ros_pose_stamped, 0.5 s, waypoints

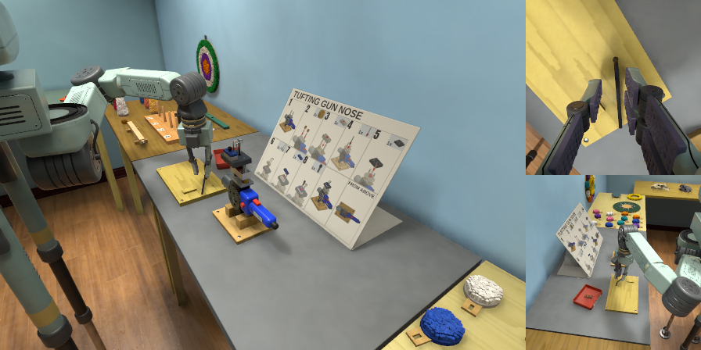R 538 43 64, 7 10 -99, 81 -59 0, 24. Base. Camera 261 -691 476, 49 72 -49, 83 -56 0
pose: {position: {x: 0.5384, y: 0.0431, z: 0.0642}, orientation: {x: -0.890, y: -0.453, z: -0.055, w: 0.028}}
gripper: {position: 0.0242}
base: {forward: 0.0000, left: 0.0000, turn_left: 0.000}

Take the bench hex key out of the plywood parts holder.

pose: {position: {x: 0.5424, y: 0.0412, z: 0.0391}, orientation: {x: -0.868, y: -0.489, z: -0.073, w: 0.044}}
gripper: {position: 0.0172}
base: {forward: -0.0002, left: -0.0001, turn_left: 0.000}
